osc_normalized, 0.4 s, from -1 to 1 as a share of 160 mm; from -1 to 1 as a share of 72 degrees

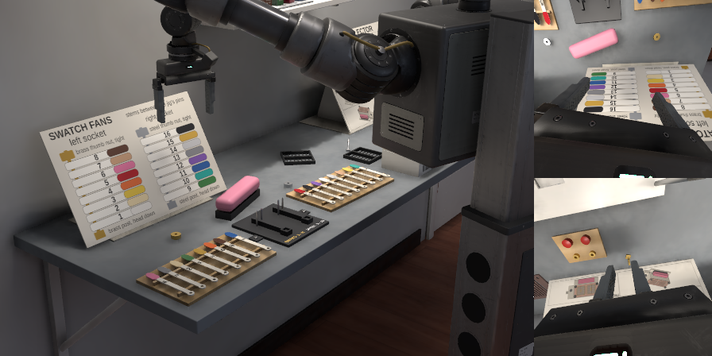R 667 -432 91, 19 7 -98, -36 93 0, 28. L 463 427 239, 0 0 -100, 0 100 0, 110. Base. Camera -998 1190 743, 77 -52 -37, -56 -83 0

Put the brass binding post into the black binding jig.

[0.072, 0.070, -0.126, 0.003, -0.003, -0.028, 0.48, 0.000, 0.000, 0.000, 0.000, 0.000, 0.000, -1.00, 0.000, 0.000, 0.000]
